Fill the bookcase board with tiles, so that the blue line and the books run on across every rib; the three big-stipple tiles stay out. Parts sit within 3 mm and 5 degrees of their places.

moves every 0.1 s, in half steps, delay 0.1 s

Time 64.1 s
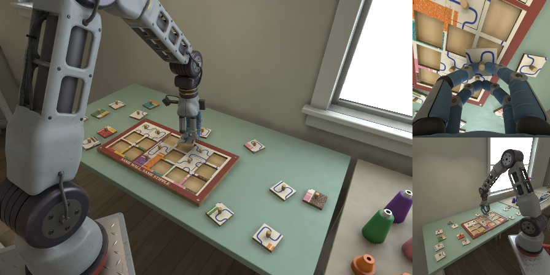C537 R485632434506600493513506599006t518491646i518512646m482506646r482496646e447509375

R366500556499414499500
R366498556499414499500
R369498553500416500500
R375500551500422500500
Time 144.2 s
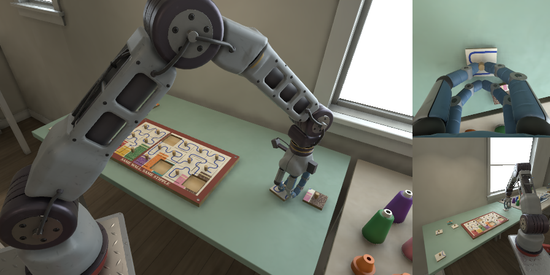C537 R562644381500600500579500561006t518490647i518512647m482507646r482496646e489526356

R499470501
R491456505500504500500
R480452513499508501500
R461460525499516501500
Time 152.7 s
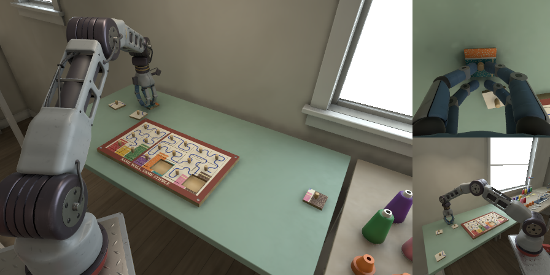C537 R433644514500600500573500431010t518487647i518512647m482512647r482489647e427550425

Rm500495500r500505500
Rt500499500m500495500r500505500
Rt500504499i500494498m500496498r500504498
Rt500509497i500487495m500491495r500509495
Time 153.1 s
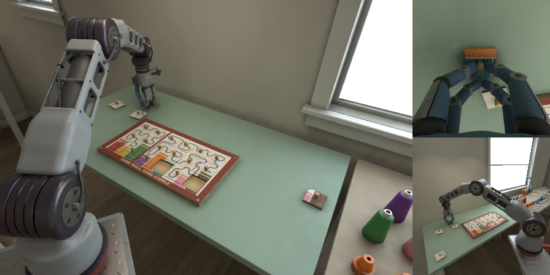C537 R433644514500600500573500431010t519486647i518512647m482507647r482493647e427550425

Rt500508497i500489495m500492495r500508495
Ri500489496r500508496
Rm500492497
Rt500508497r500508496
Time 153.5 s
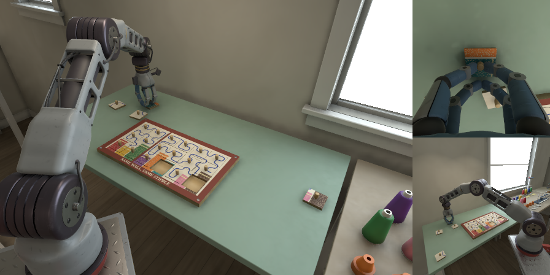C537 R433644514500600500573500431007t519488646i518511647m482506646r482494646e427550425

R500496500i500488495m500491496r500509496
R500484500
R501470499t500508497i500487495r500510496
R503456489500496500500i500487494m500490495
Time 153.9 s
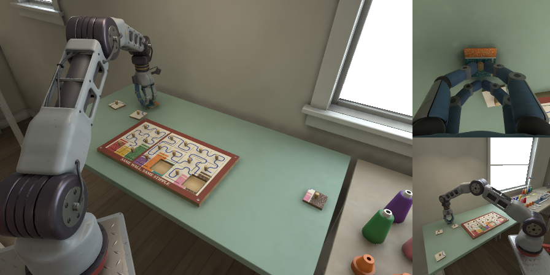C537 R433642514500600500573500431007t519488646i518511647m482506646r482494646e427550424

R506448478500490500500t500509496r500511495
R513454452500478500500i500486494
R521470429500468503500t500510496m500489495
R530484403498456504500r500512494
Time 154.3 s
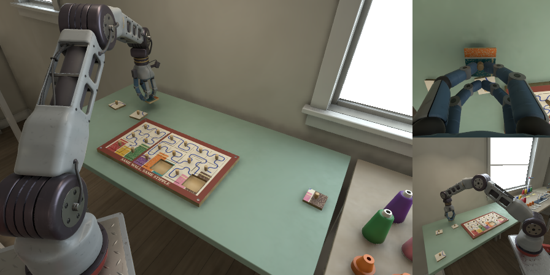C537 R435633507500600500580500440006t518488646i518510647m482506646r482495646e427541419

R535494388498450504500t500511496i500485493m500488494r500513494
R538498377498444504500t500511495i500483492m500486493r500514493
R540498373498442504500t500513494i500482491m500485492r500516492
R542500371496440504500t500514494i500480490m500483491r500517491
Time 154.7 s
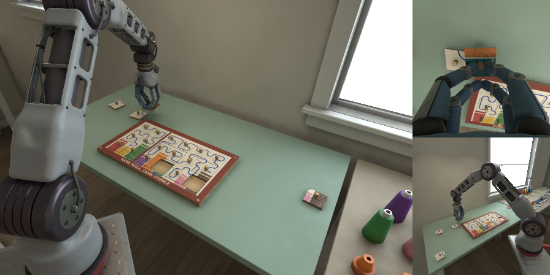C537 R443632484497600499596503472006t518488646i518510647m482506646r482495646e431525405

R540500373496440504500
R540500373494440503500
R540498376496440501500r500517491
R540498378496440501500
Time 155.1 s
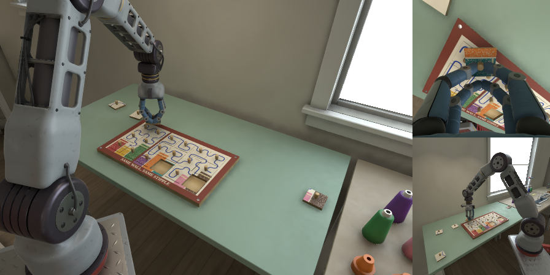C537 R451632457496600495599505514006t518488646i518510647m482506645r482495646e434514389

R540498378494440503500
R540500378494440503500
R538500380496440501500
R535498385494442500500
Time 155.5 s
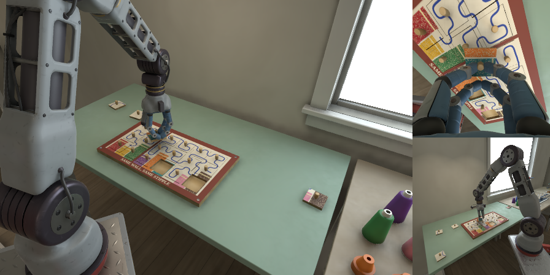C537 R460632432497600491584507553006t518488646i518510647m482506645r482495646e436506374

R534500392494446500500
R527504412494456500500
R521508431497466500500
R514514457497476500500
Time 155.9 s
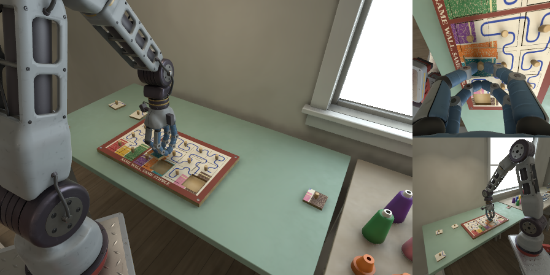C537 R466632412501599488561509579006t518488646i518510647m482506645r482495646e435502362

R508516476497486500500
R503514492
hold
hold
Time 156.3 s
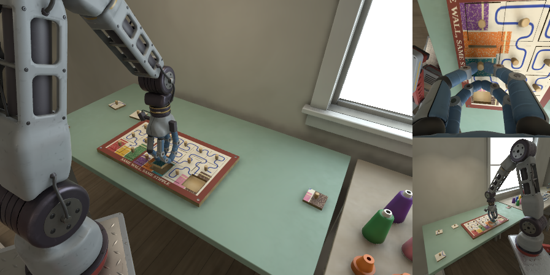C537 R468635407502599487553510584006t518488646i518510647m482506645r482495646e436501361

hold
R501510501
R501520501501502499500
R501522501
R500516500
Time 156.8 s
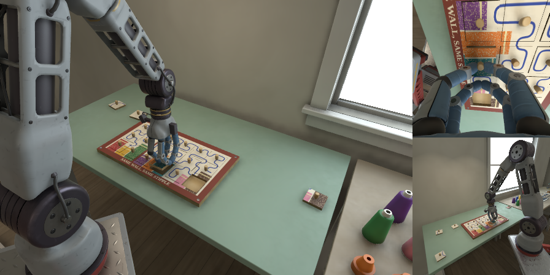C537 R468637407503599488554509583006t518488646i518510647m482506645r482495646e437502362

R500512503
R500506503
R500508500507500502500
R500512497515500502500
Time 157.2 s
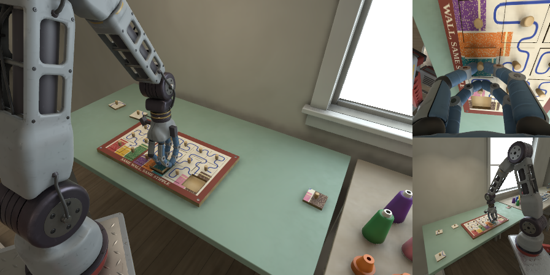C537 R468640407503599488554509584006t518488647i518510646m482506645r482495646e438503364

R500512494518500502500
R500510494515500502500
hold
R500508497503500500500
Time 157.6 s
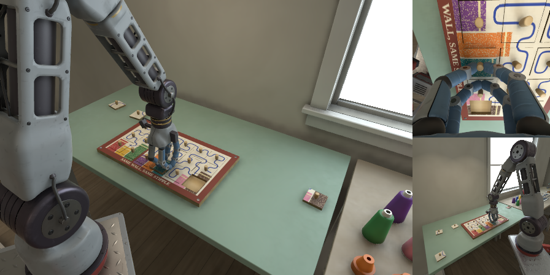C537 R468641407501600499554500584005t518488647i518510646m482506645r482495646e438502361

R500506500
hold
R501502501500500500500t500512495i500486495m500487494r500513494
R501500501t500504498i500495498m500495498r500505498
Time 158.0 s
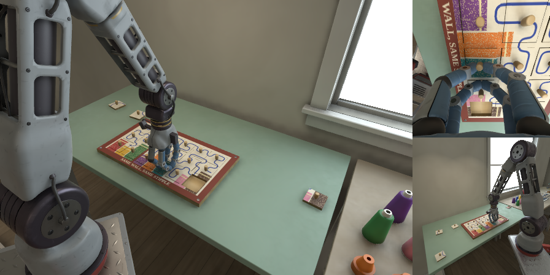C537 R468642406501600500554500584006t518487647i518509646m482506645r482495646e438502361

Rt500500499i500501500m500501500r500499500
Rt500500499
Rt500500499i500501500m500501500r500499500
Ri500501500
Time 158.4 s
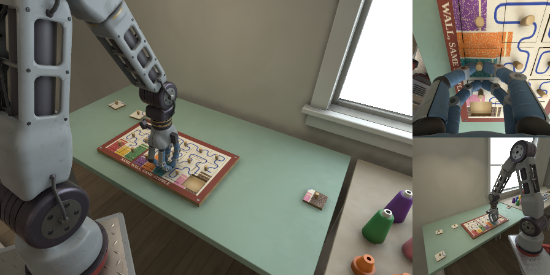C537 R468642407500600500554500584009t518485647i518510646m482508646r482493646e438502361

R500498500t500498500i500503500m500502500r500498500
R500496500t500494500i500508500m500509500r500491500
R500492500t500492500i500509500m500511500r500488500
R500484500t500495500i500507501
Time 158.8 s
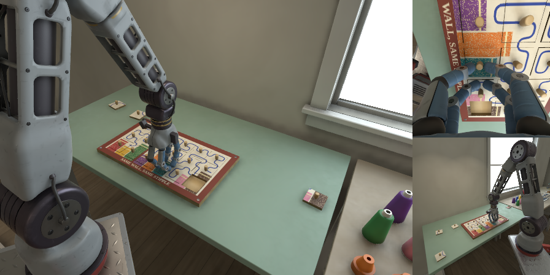C537 R468641407500600500554500584017t518481647i518515646m482512646r482489646e438502361

R500476500t500499500m500506501
R509476497t500502500
R521482494
R544488486r500499500
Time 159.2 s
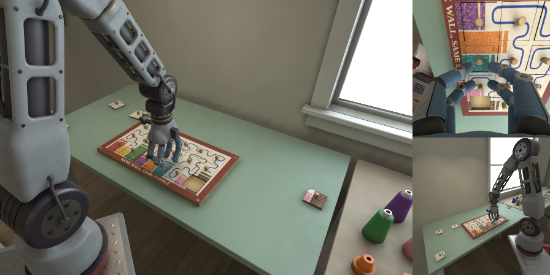C537 R469637406501600500554500584025t518479647i518520647m482519647r482481646e436501357

R567492481500502500500
R590496474
R604500468500504500500
R616500466
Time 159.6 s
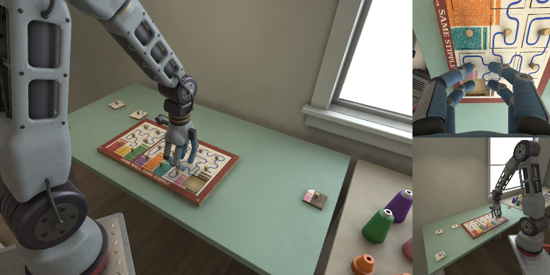C537 R484635402500600500555500584024t518480647i518520647m482520647r482480646e441501356

R622500466
R623500465499502499500
R623502465499504499500
R622500463
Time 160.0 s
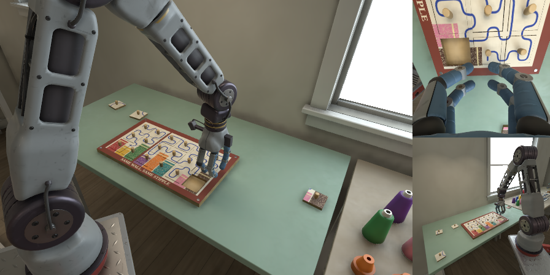C537 R509635395500600500557500582024t518480647i518520647m482520647r482480646e453505357

R622500463500502500500
R623500465500502500500
R623502465500504497500
R622502463500504497500
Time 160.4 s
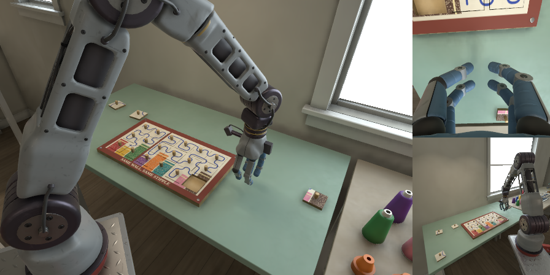C537 R535635388499600500558501581024t518480647i518520647m482520647r482480646e468511356

R620500465
R623500465500502500500
R623500465
R617502465499504499500
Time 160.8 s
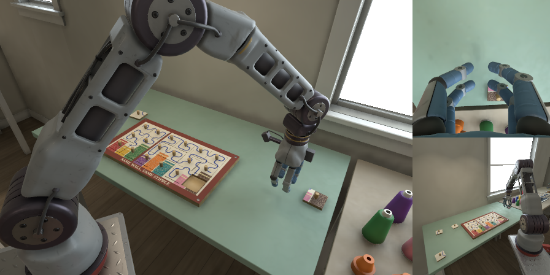C537 R560635380499600500560500580024t518480647i518520647m482520647r482480646e483520355

R609502470
R591504475
R571508480501502499500
R544514486
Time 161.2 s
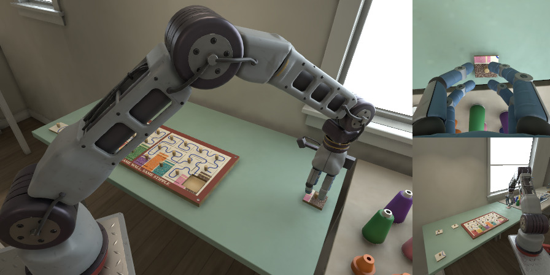C537 R581636374499600500561500579024t518480647i518520647m482520647r482480646e497532353

R526518492
R510514496
hold
R500500500
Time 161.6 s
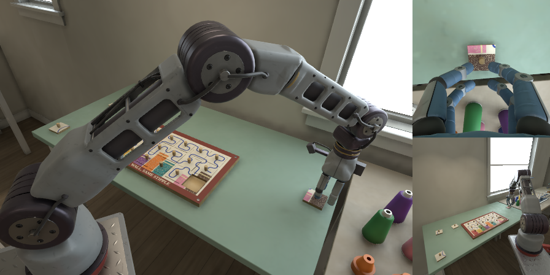C537 R586639373500600500562500579024t518480647i518520647m482520647r482480646e502538352

hold
Rt500502500i500498500m500498500r500501500
R498512504t500505500i500495500m500495500r500504500
R496522507t500505500i500495500
R494526505t500505500i500495500m500495500r500504500
R497520503t500505500i500494500m500494500r500504500
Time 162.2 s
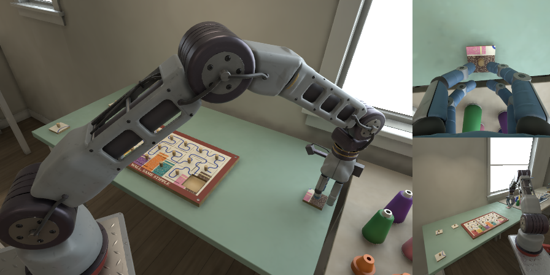C537 R585641374500600500562500579017t518484647i518517647m482516647r482483646e502538353

R500512500t500505500i500495500r500504500
Rt500505500i500494500m500494500r500504500
Rt500500499i500499500m500494500r500504501
Rm500494500r500504500
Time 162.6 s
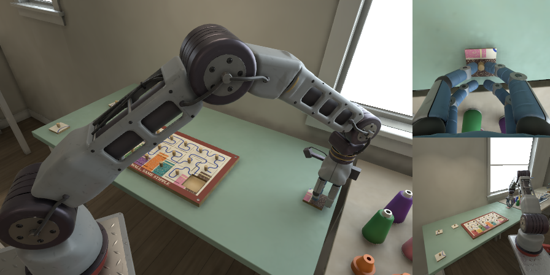C537 R585644374500600500562500579009t518488647i518513648m482511647r482487646e503539353

Rt500500499r500505500
Rr500506500
Rt500500501r500505500
Rt500503499i500494498m500495498r500504498
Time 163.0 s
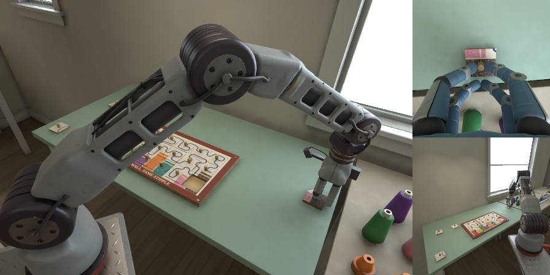C537 R585644374500600500562500579010t518487647i518513647m482506647r482491647e503539353

Rt500508496i500486494m500487493r500510494
Rt500513494i500480490m500480489r500517490
Rt500514494i500479490m500479489r500518490
hold
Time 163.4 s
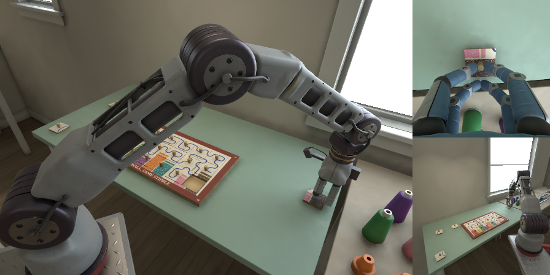C537 R585644374500600500562500579006t518488646i518510646m482504646r482493646e503539353

R500498500i500481491
R500486500
R499470501
R491456503499500499500
